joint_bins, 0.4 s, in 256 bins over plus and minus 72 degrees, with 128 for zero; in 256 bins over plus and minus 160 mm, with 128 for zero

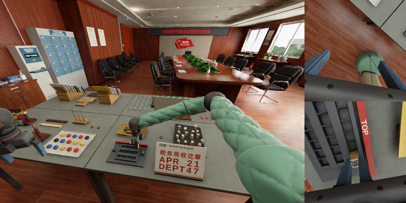R joints 86 33 -110 105 -100 69 9, 707 -70 59, 0 0 -100, 91 -41 0, 15. L joints 103 78 -104 125 -89 87 -134, 594 432 293, 0 0 -100, 0 -100 0, 110. Torso joints 755. Camera 151 -22 741, 84 -25 -48, -28 -96 0

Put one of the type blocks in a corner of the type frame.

128 128 127 127 128 127 128 70 128 128 128 128 128 128 128 255 127
